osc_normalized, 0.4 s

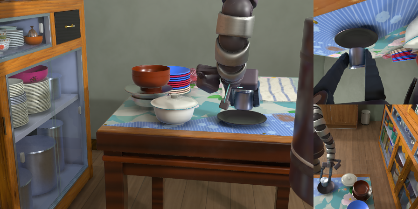R 426 349 75, 78 9 -61, -12 99 -1, 60. Camera -816 126 419, 89 36 -28, 37 -93 0

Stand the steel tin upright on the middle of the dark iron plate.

[-0.004, 0.011, -0.158, 0.000, 0.000, 0.000, 0.21]
